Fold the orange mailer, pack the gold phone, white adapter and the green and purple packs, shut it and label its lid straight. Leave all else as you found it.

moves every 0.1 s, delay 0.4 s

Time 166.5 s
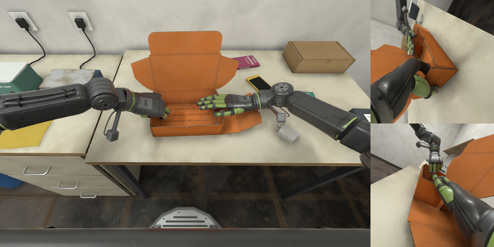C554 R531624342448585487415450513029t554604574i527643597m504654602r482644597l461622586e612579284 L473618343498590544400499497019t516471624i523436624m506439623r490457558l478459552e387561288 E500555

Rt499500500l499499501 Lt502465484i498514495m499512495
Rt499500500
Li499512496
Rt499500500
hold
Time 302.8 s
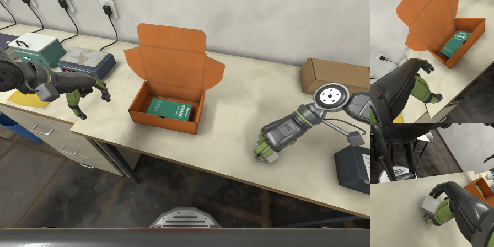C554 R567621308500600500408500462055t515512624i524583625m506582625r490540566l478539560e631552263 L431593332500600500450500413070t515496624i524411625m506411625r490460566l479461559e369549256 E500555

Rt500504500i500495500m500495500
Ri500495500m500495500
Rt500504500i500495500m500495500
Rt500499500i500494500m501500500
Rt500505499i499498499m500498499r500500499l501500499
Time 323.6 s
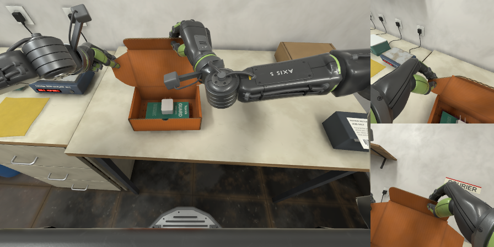C554 R491559360450550571500418558000t518544622i523556625m508554625r490543556l478541551e592543308 L444579364548574547569501428000t513459623i524449626m507446626r490459557l479460552e378548277 E500555

L513499491t501508500i500492498m500491499r500500503l501500502
L513499491t501509501i500489498m500491499l501500504
L513499491t501510501i500487498m500491500r500500503
L514499492t501508501i500491498m500493500r500500502l500500504
L515499493r500500502l500500502
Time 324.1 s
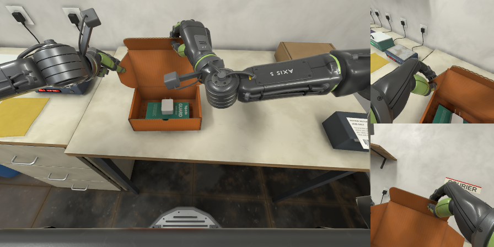C554 R491559360450550571500418558000t517544622i521556625m507554625r490543556l478541551e592543308 L449579359546574549572501431006t513463623i523442627m506442626r490460559l478461554e380549280 E500555

L515499493i501499499m501497499r500500502l500500502
L514499494t501503500m501498500r500500502
L510499496i501504500
L502499499i501506500m500500501r500500502
L491499502i501508500m500501500
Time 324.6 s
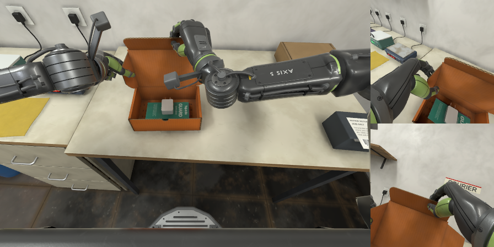C554 R491559360450550571500418557000t517544622i521556625m507554625r490543556l478541551e592543308 L455579356546574549572501431035t515476625i523423624m506429625r490460563l479461559e382549284 E500555

Rt500516493i500491497m498491495 L483499506i501509501e491497488
Rt499500500i500499500m500499500e497497501 L482499509i500507501
Rt500498500i500502500m500502500 L479492506500502501500t500503500i500502501m500497500
Rt500496500i499504500m501504500 L474480498500504501500i500499500
Rt500490500i500511500m501512499r500499502l500499502 L474471492502505502500i500497500
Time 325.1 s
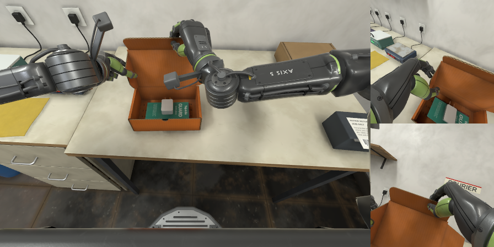C554 R491559360449550571500418557000t517544622i521556625m507554625r490543556l478541551e591543308 L455579356547574549572500431036t515478625i524425624m507428626r491460566l479461559e383549284 E500555

Rt499482501i501514500m500515500r500500504l500499504 L479470491505506504500i500497500
R503491494499500500500t499486501i502510499m500511500r500499504l500499503 L488475493508507506500
R506477488497499500500t499490501m499507500r500497504l501499505 L495479496511508507500
R513473486494498501500i501501500m499502500r500497504l501499504e516479488 L500482498512509508500
R522483489489498502500r500498504l501499504e525481482 L504484498513509508500
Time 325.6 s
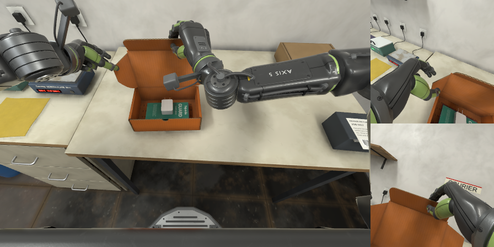C554 R491560360449550571500418557018t516533623i521566626m507565625r490543558l478540553e591543308 L442570356548574548567505426039t515481625i524427625m507426626r491460566l479461559e375546270 E500555

R530495495485497503500i501500500r500500502e532487476 L509485498513509508500t500496500i499502500m500502500
R534502499483496503500r500500502e535491472 L513486498513509508500t500491499i499504500m500504499r500499498l500500499
R536505500482496503500r500500502l500500501e534492470 L518488499513509508500t500496500i500502500m500502500r500499500l500501500
R536506500481496503500e531492469 L522491499513509508500t500501500m500501500
R535507501481496503500e525490470 L525492499513509508500t500503500l500500501
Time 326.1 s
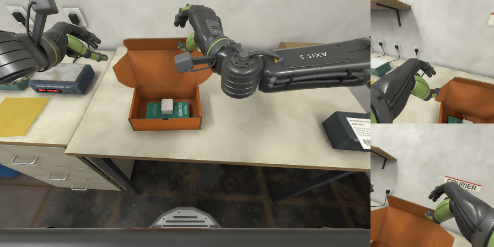C554 R497552355447557563499426567033t515523624i523571625m506571625r490540564l479539558e598535303 L441561355546570555553528420040t515481625i524426625m507425626r491460566l479461559e372546265 E500555

R533508503481496503500e520489473 L527493499513509508500
R530509507481496503500e512485479 L528493499513509508500
R527512512481496503500 L528494499513509508500
R523514516482497503500 L527494499513509507500
R518513519483497502500e494494505 L524494500512508507500
